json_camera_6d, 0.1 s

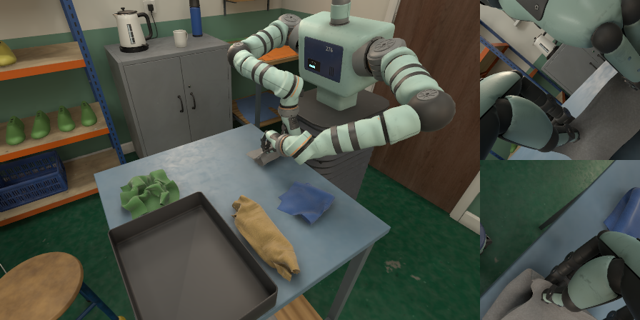R 159 -63 929, -24 46 86, 47 83 -31, 0, tips 11 31 105, 17 43 105, 5 44 106. L 89 -37 893, -24 45 86, 47 83 -31, 0, tips 13 -31 105, 18 -41 105, 5 -40 105. Base. Camera 576, -1 -80 -60
{"right": {"position": [0.159, -0.063, 0.929], "rotation": [0.851, -0.326, 0.412, 0.468, 0.826, -0.313], "gripper": 0.000, "thumb": [0.011, 0.031, 0.105], "index": [0.017, 0.043, 0.105], "middle": [0.005, 0.044, 0.106]}, "left": {"position": [0.089, -0.037, 0.893], "rotation": [0.850, -0.325, 0.415, 0.467, 0.829, -0.307], "gripper": 0.000, "thumb": [0.013, -0.031, 0.105], "index": [0.018, -0.041, 0.105], "middle": [0.005, -0.040, 0.105]}, "base": [0.000, 0.000, 0.000]}

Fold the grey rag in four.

{"right": {"position": [0.162, -0.060, 0.926], "rotation": [0.851, -0.320, 0.417, 0.458, 0.840, -0.291], "gripper": 0.000, "thumb": [0.017, 0.063, 0.088], "index": [0.016, 0.024, 0.095], "middle": [0.004, 0.033, 0.099]}, "left": {"position": [0.091, -0.033, 0.891], "rotation": [0.850, -0.326, 0.414, 0.460, 0.841, -0.283], "gripper": 0.000, "thumb": [0.017, -0.062, 0.089], "index": [0.015, -0.021, 0.095], "middle": [0.005, -0.031, 0.099]}, "base": [0.000, 0.000, 0.000]}
